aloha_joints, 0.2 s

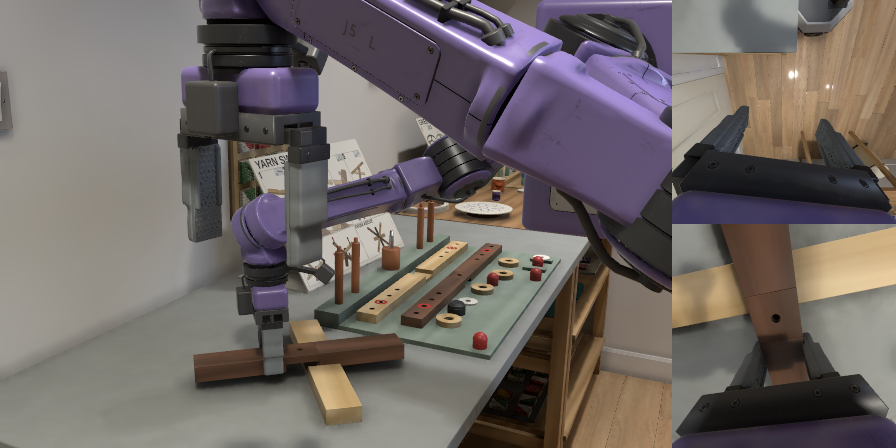R joints 55 -8 107 48 -97 -100 46, 506 81 31, -4 1 -100, -62 78 3, 50. L joints 116 120 92 127 25 159 -164, 261 501 354, 0 0 -100, -98 21 0, 94. Torso joints 826. Base. Camera -23 935 490, 43 -87 -24, -90 -44 0
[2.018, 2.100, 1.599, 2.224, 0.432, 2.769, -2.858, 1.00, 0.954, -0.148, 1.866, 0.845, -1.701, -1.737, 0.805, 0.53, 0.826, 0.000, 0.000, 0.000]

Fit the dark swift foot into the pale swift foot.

[2.016, 2.100, 1.602, 2.225, 0.432, 2.772, -2.858, 1.00, 0.928, -0.104, 1.842, 0.932, -1.689, -1.805, 0.885, 0.42, 0.826, 0.000, 0.000, 0.000]
